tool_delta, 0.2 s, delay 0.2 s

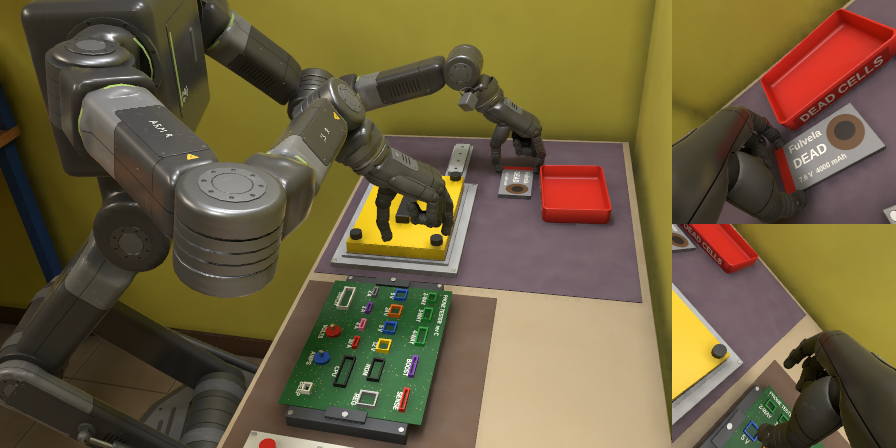R 63 528 818, 0 100 0, 100 0 1, 46, tips 15 5 124, 15 89 125, 6 44 74, -10 40 66, -21 39 60. L 288 632 1172, 0 100 0, -97 0 26, 34, tips 15 -14 124, 15 -82 125, 7 -44 71, -10 -40 63, -21 -39 57. Base. Camera 636, -5 53 85, 100 10 0

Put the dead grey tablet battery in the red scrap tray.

R500500500500500500499t500500500i500500500m500499499r500500500l500500500 L500517500500500500485t501483497i502518497m500500496r500500496l500499497 B500500500
